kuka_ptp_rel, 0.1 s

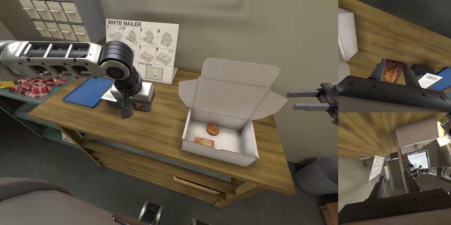R joints 84 47 -108 42 -3 93 71, 531 -277 169, -3 97 -26, -100 -3 0, 50. L joints 90 59 -92 129 72 -84 77, 396 210 123, 29 3 -96, -10 100 1, 47. Torso joints 383. Base. Head 17 48. Camera 115 23 454, 64 19 -74, 29 -96 0

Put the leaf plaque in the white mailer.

R: PTP_REL {A1 0.05, A2 0.04, A3 0.00, A4 0.08, A5 -0.01, A6 -0.04, A7 0.03}
L: PTP_REL {A1 0.38, A2 -5.06, A3 -0.38, A4 -0.65, A5 0.03, A6 -0.98, A7 3.79}
L: GRIP(37.2)
